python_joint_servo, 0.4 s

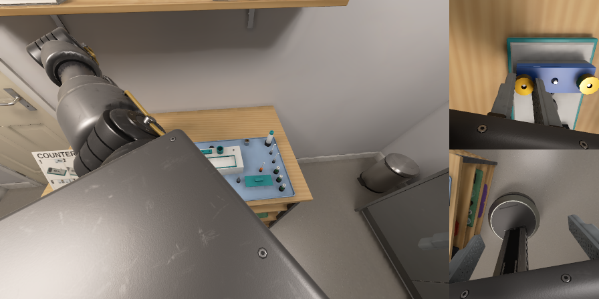R joints 125 33 -105 130 -74 25 -173, 408 -206 393, 0 0 -100, 0 -100 0, 110. L joints 37 97 -113 73 -16 23 -144, 88 792 66, 0 0 -100, -71 -71 0, 23. Torso joints 896. Base. Head 52 54. Camera 96 57 733, 37 46 -81, 78 -62 0
right.servo_j([2.181, 0.568, -1.839, 2.275, -1.290, 0.432, -3.012])
right.gripper.move(0.110)
left.servo_j([0.642, 1.697, -1.964, 1.266, -0.273, 0.395, -2.511])
left.gripper.move(0.023)
torso.move(0.896)
base.move(0.000, 0.000, 0.000)
head.move(0.899, 0.940)

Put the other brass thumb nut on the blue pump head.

right.servo_j([2.181, 0.568, -1.839, 2.276, -1.290, 0.433, -3.011])
left.servo_j([0.641, 1.696, -1.968, 1.268, -0.268, 0.393, -2.507])
left.gripper.move(0.038)
head.move(0.898, 0.940)
